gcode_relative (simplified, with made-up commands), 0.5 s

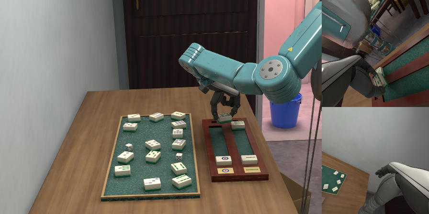R 470 24 1391, 0 0 -100, 100 0 0, 96, tips 15 -12 123, 21 106 124, 4 106 125. L 384 204 870, 14 -16 -98, 79 62 1, 22, tips 15 -20 124, 15 -70 125, 7 -44 64. Base. Camera 33 1584 1424, 35 -87 -35, -93 -36 -5

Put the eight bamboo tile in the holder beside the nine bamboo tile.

T2 G91 G1 X-36.3 Y-4.5 Z-8.1 A0.0 B0.1 C-14.3 S6.9
T2 M100 (middle) 0.0 -1.0 -0.6
